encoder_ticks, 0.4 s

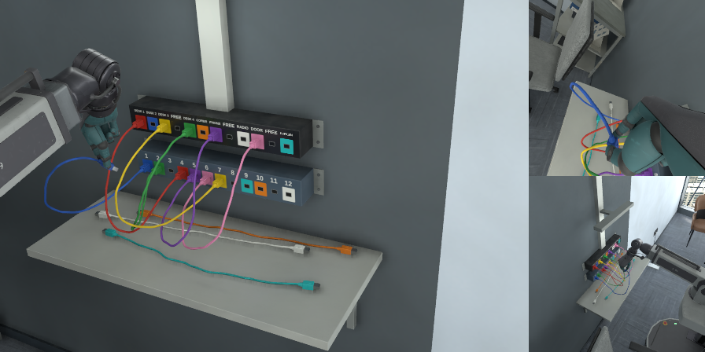R joints -1 102 22 22 -83 -62, 583 75 276, 2 -18 -98, 47 87 -15, 0, tips 15 37 122, 16 61 122, 7 33 70, -8 29 63, -17 31 57. Torso joints 688. Base. Camera -254 -810 820, 76 45 -46, 49 -87 -5
2040,3206,22,2303,1101,1338,0,15,37,122,16,61,122,7,33,70,-8,29,63,-17,31,57,688,0,0,2048

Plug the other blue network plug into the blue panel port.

2021,3207,27,2336,1225,1179,0,18,59,112,19,40,115,7,33,71,-8,29,63,-17,31,57,688,0,0,2048
